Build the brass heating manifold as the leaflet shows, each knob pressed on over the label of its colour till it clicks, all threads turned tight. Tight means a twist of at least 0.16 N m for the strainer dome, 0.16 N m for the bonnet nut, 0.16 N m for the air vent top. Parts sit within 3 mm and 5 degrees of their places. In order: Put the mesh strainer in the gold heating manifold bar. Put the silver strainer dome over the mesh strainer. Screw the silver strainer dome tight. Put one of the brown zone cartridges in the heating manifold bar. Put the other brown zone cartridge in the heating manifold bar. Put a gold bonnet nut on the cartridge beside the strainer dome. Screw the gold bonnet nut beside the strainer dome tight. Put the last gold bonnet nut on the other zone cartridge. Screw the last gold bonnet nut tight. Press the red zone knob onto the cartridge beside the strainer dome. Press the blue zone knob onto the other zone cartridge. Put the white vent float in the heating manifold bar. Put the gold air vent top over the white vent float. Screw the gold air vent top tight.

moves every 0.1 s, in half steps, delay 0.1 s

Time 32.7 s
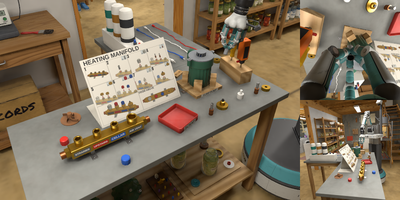C535 R589633538477597494403478511015t500487647i514496647m510513647r490513647l487496646e673500560

R519524401495474511500
R517524402494474513500
R514522403494474515500
R514520408494474515500
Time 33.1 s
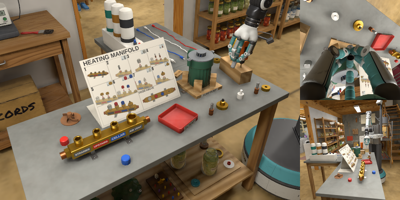C535 R592639515470595486405469493015t500487647i514496647m510513647r490513647l487496646e671503552

R510516422494478513500
R509512440495484511500
R506506467
R504500491
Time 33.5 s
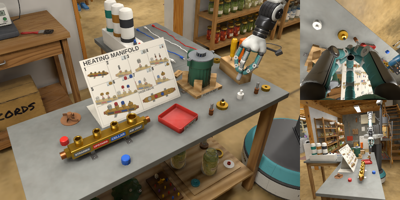C535 R594643500465591479410461481015t500487647i514496647m510513647r490513647l487496646e670506546

hold
R503496503498498499500
Rt500515491m485482485r517482485
hold
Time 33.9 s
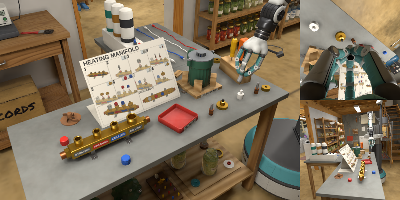C535 R594643499465591478410461480015t500487647i514496647m510513647r490513647l487496646e670506546

R502498501
hold
B497503496
B492508489
B485515481
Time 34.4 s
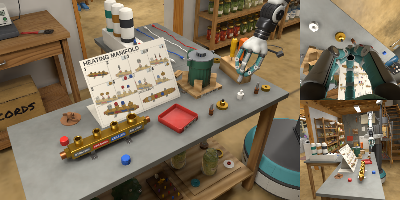C535 R594643500465591478410461481015t500487647i514496647m510514647r490513647l487496646e671506546

B480521475
B475526469
B471530463
B468534458
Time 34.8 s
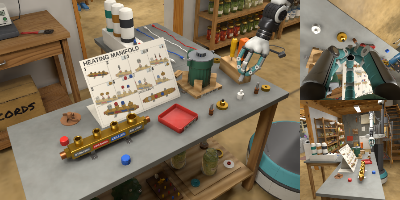C535 R596643499463591481409461488015t500487647i514496647m510514647r490513647l487496646e678506539

B466536456
B465537455
B465537454
B466537455
